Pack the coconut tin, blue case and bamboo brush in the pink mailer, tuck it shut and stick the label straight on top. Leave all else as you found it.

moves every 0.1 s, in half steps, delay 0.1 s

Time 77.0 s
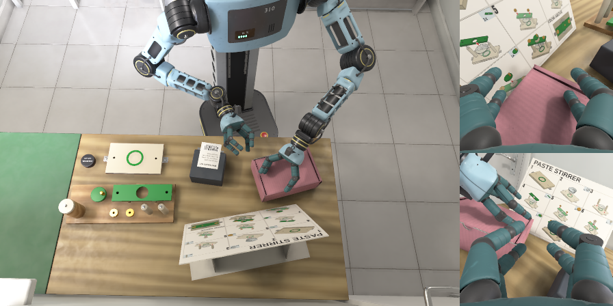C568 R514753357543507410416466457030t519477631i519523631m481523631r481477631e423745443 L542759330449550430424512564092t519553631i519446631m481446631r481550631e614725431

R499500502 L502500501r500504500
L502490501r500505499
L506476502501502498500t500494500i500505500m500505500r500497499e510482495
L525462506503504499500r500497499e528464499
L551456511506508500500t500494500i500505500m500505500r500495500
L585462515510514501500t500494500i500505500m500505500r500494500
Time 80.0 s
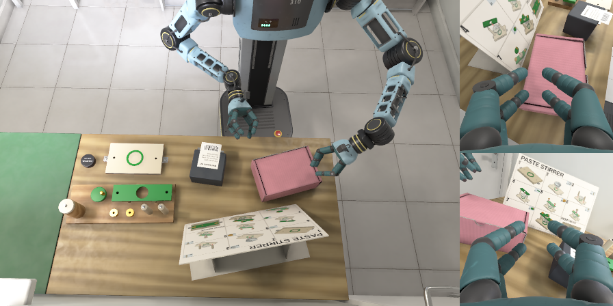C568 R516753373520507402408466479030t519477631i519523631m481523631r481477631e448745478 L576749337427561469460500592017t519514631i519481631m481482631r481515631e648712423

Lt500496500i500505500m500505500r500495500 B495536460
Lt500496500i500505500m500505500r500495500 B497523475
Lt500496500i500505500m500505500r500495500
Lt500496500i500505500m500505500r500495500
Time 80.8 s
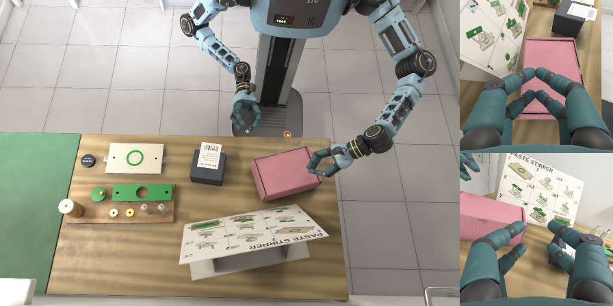C568 R517754379507507401406466491030t519477631i519523631m481523631r481477631e464745493 L572749337424562478472500596000t519506631i519492632m481492632r481506631e655712414

Lm500506497
Li500506498
Lr500494498
hold
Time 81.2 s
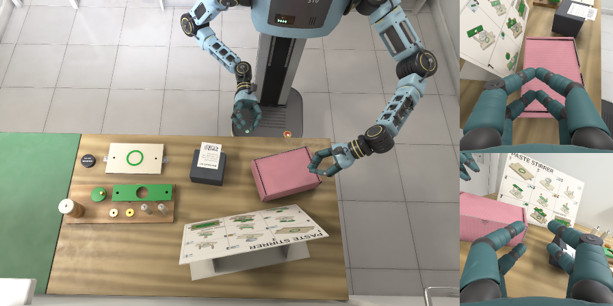C568 R518754380507507401406466491030t519477631i519523631m481523631r481477631e464745493 L573749337424561478472500596000t519505631i519492631m481493631r481505631e655712414

hold
R498500499501500504500 Lt500497499i500505498m500505498r500495498
R497500497503498511500 Lt500498499
R492500493508496521500
R489500490511496531500
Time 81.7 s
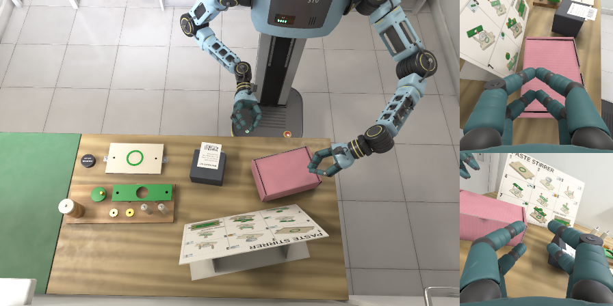C568 R518754379507508401408463490030t519477631i519523631m481523631r481477631e464745492 L573749337424561478472500596000t519505631i519492631m481493631r481505631e655712414

R483502488513494538500
R481502487513494542500 Lm500504498
R477502486515494545500 Li500504498
R475502487517494545500
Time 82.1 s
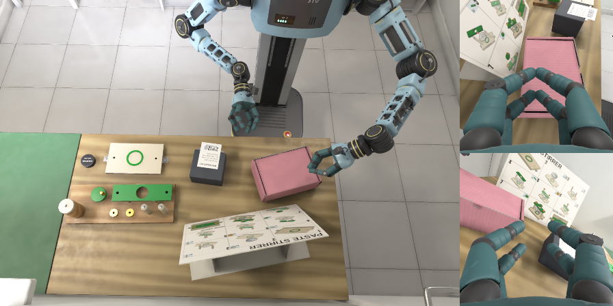C568 R515754377508516402417446485030t519477631i519523631m481523631r481477631e459742488 L573749337424561478472500596000t519505631i519492631m481493631r481505631e655712414

R470502488516496547500 Lr500496498
R468502489519496546500e458468455
R463502490519496546500e458464455
R461502491519494546500 Lr500496498
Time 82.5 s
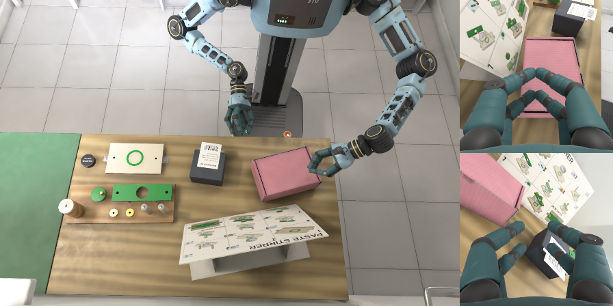C568 R511755375505526404433429477030t519477631i519523631m481523631r481477631e453738482 L573749337424561478472500596000t519505631i519492631m481492631r481505631e655712414

R456502492519494546500
R454502493519494544500
R451502496521494545500 Lt500498499
R446500497521492545500 Lm500504498
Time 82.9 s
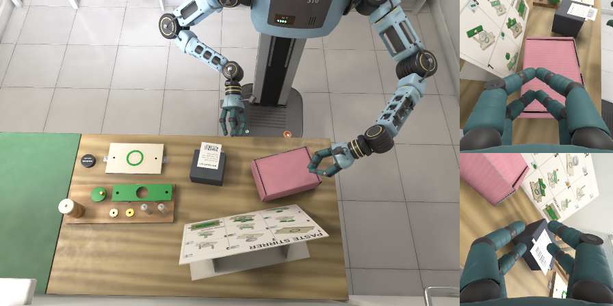C568 R504756373501536407453418468030t519477631i519523631m481523631r481477631e447732476 L573749337424561478472500596000t519505631i519492631m481492631r481505631e655712414

R441500500521492545500
R439500501522492543500
R437500505520492540500 Lr500497498
R437498505519492538500
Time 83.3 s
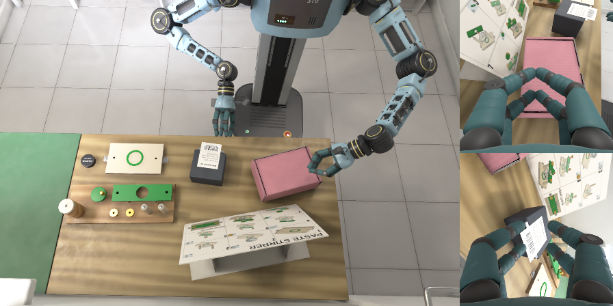C568 R495756373495546411475413457030t519477631i519523631m481523631r481477631e441724473 L573749337424561478472500596000t519505631i519492631m481492631r481505631e656712414

R448498506517492533500
R458498505513494523500
R475498505508496515500
Lt500498499i500503498
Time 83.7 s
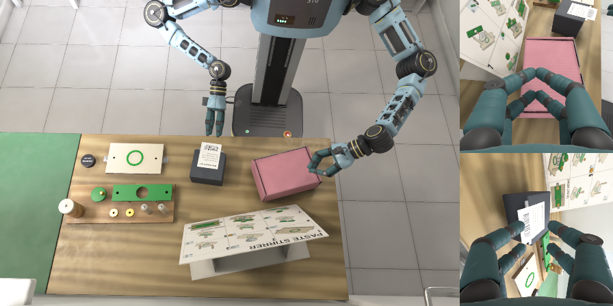C568 R487756374490552415491415448030t519477631i519523631m481523631r481477631e437716472 L573749337424561478472500596000t519505631i519492631m481493631r481506631e656712414

Lm500503498
hold
hold
R500512500
R501526498500502500500
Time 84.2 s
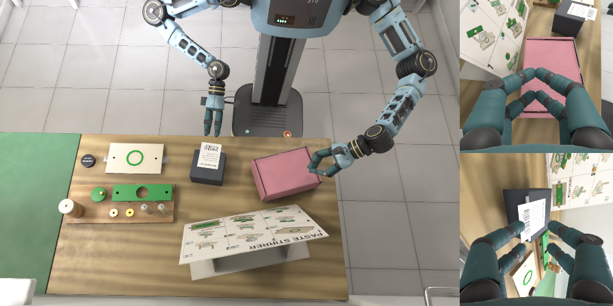C568 R486756374490553416494415448030t519477631i519523631m481523631r481477631e436714472 L573749337424561478472500596000t519505630i519492630m481492630r481505630e656712414

R500546494
R501560490500502500500t500504500i500495500m500495500r500505500
R498554480
R497540472t500504500i500495500m500495500r500505500e520534483
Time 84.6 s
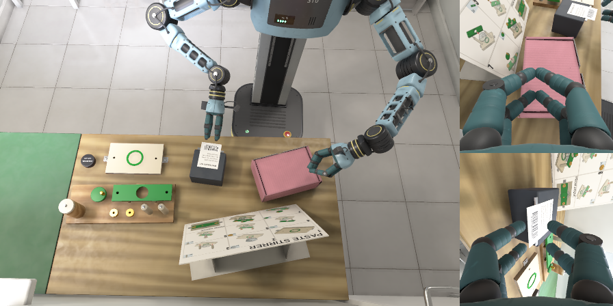C568 R485763372489553416493415448026t519479631i519521631m481521631r481479631e438718472 L573749337424561478472500596000t519505630i519492630m481492630r481505630e655712414

R497522465t500504500i500495500m500495500r500505500
R498512468t500504500i500495500m500495500r500505500
R499506479t500504500i500495500m500495500r500505500
Rt500504500i500495500m500495500r500505500
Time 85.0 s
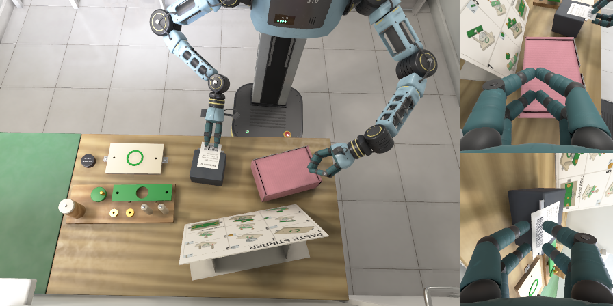C568 R485767367488553416493415448015t519484631i519515631m481515631r481485631e441723470 L573749337424561478472500596000t519505630i519492630m481492630r481505630e656712414

R499500497t500504500i500495500m500495500r500505500
Rt500504500i500495500m500495500r500505500 Lt500499499
Rt500504500i500495500m500495500r500505500
Rt500504500i500495500m500495500r500505500
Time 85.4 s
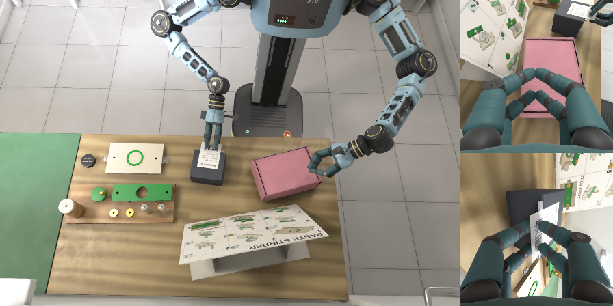C568 R485768366489553416493415448005t519489631i519510631m481510631r481490631e441724469 L573749337424561478472500596000t519505630i519492630m481492630r481505630e656712414

Rt500504500i500495500m500495500r500505500
Rt500504501i500500499m500500499
Rt500501500i500497499m500497499r500503499
Rt500503498i500492496m500492496r500507496
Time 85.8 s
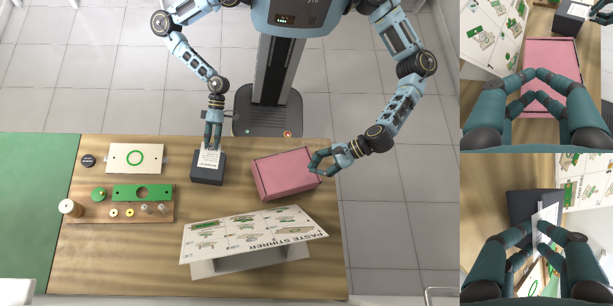C568 R485767366489553416493415448000t519492632i519509632m481509632r481493632e441724469 L573749337424561478472500596000t519506630i519492630m481492630r481505630e655712414

Rt500505496i500486494m500486494r500511494
Rt500507496i500484493m500485493r500514493
R499498502 Li500504499
R500486500r500513494 L497498501
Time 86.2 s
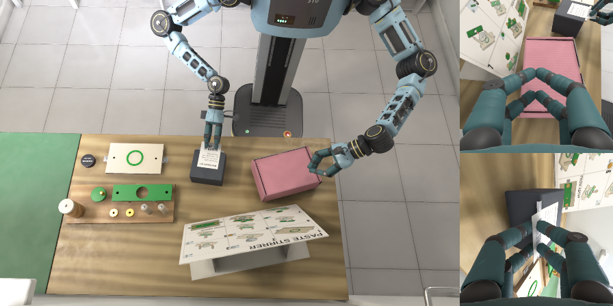C568 R485767366489552416493415448000t519493630i519507631m481507631r481493631e441724469 L573749337424561478472500596000t519506630i519492630m481492630r481505630e655712414

R501470498i500486494 L496500501
R499450497
R501434496 L497498503
R504424495
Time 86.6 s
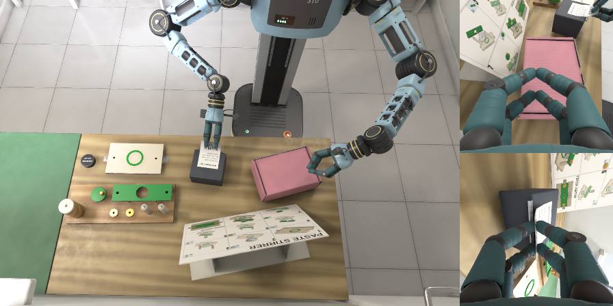C568 R485763365489553416493415448000t519493630i519506631m481506631r481495631e441723468 L573749336424561478472500596000t519506630i519493631m481492630r481505630e655712414

R511424491500498500500i500488494
R544436483498492499500
R580452474496486501500
R611468469496482501500e550558437
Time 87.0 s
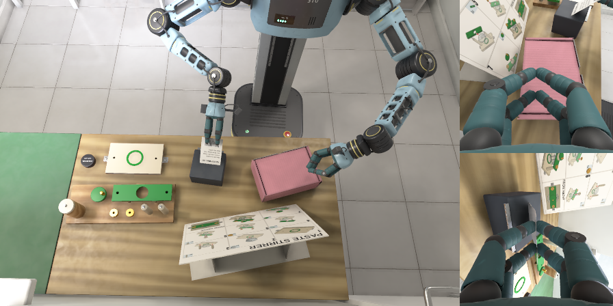C568 R488752363490553416494415448000t519493630i519505631m481506631r481495631e440720466 L572749337424561478472500596000t519506630i519493631m481492630r481505630e655712414

R627474466496480501500
R636480465496480501500
R640482464496480499500
R640484464498480499500
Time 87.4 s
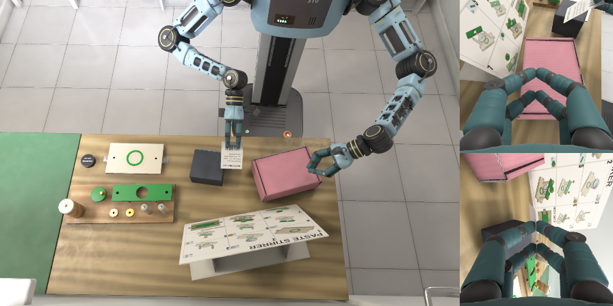C568 R507748358498551414499414449000t519493630i519505631m481506631r481495631e449730456 L572749337424561478472500596000t519506630i519493631m481492630r481505630e655712414

R640486464498478499500
R640490464500476500500e586524423 Lt500498500
R638494463502474501500e584514424
R634498464502472501500e580504429 Lt500497499
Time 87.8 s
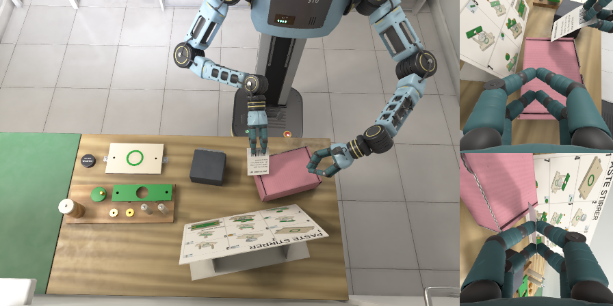C568 R529747352508551414505414450000t519493630i519505631m481506631r481495631e463737444 L572749337424561478472500596000t519506631i519493631m481492630r481505630e655712414

R624500467504472499500
R602500472504474499500
R576502481503478499500
R545500490
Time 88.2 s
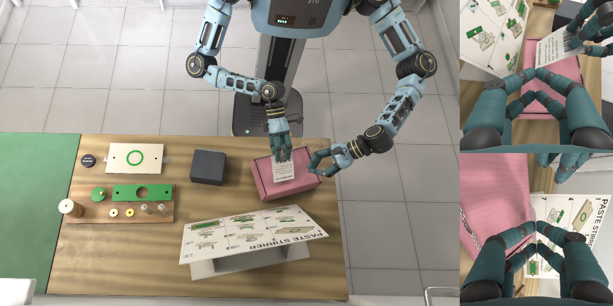C568 R548747346519552417512415449000t519493630i519505631m481506631r481495631e475737434 L573749337424561478472500596000t519505630i519493631m481492630r481505630e655712414

Lt500498499
hold
hold
hold
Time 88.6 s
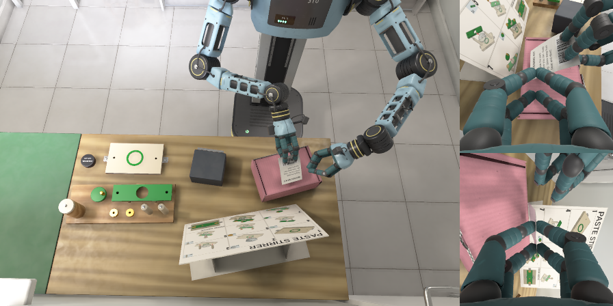C568 R552747345523552418514415450000t519493630i519505631m481506631r481495631e478737432 L573749337424561478472500596000t519506630i519493631m481492630r481505630e655712414

hold
Li500503498
R497500501
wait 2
R499512502500502500500t500504499i500490495m500490495r500509496 L487500500
R499524502500504500500t500502499i500492496m500492496r500507497 L478500497
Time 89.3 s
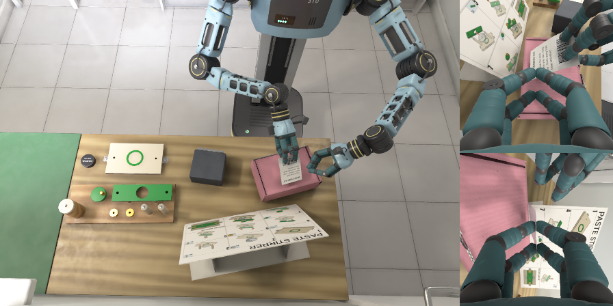C568 R552747345523552418514415450000t519493630i519505631m481506631r481495631e478737432 L573749337424561478472500596000t519505630i519492630m481492630r481505630e655712414

R499536508t500502500i500494497m500493497r500505498 L466502495
R498540514t500501499i500495497m500494497r500504498 L458502493
R496540520500502500500t500501500i500496498m500494498 L455504489
R493538521m500495498r500503499 L451508488i500503499
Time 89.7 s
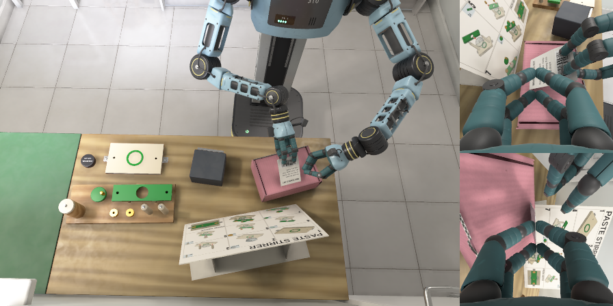C568 R552753346522553418514415449000t519492630i519505631m481506631r481494631e478739433 L568749335424561478472500596000t519505630i519492630m481492630r481505630e652712412

R494534519 L444522486t500499500m500503499r500497499
R494532517t500501500i500497498m500496498 L437536486500500500500r500498499
L443548488
R497512508 L454554491i500502499m500502499
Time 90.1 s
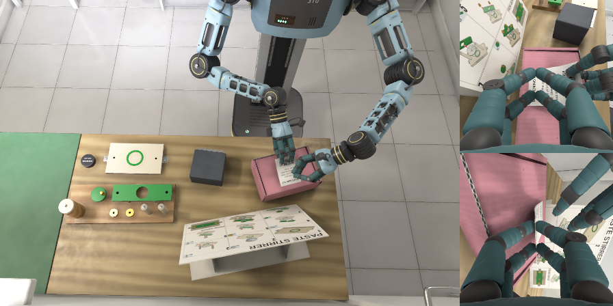C568 R551758349522553418513415449000t519492631i519506631m481506631r481493631e477741437 L559753333424561479473500596000t519506631i519492630m481492630r481506630e645714409

Ri500497499r500503499 L470548494
L485538499
Rm500496499 L493524502i500503499
L499512502m500503499
